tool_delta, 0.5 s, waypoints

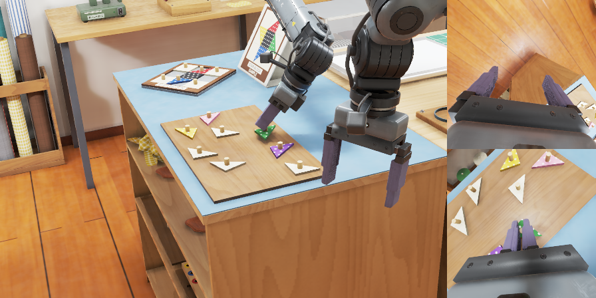R 53 604 1397, -57 80 17, 28 0 96, 10. L 172 473 831, -13 99 -2, -79 -9 61, 94. Base. Camera 653, -3 43 90, 100 7 0

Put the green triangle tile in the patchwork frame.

R564571506507498489490 L500500500 B500500500
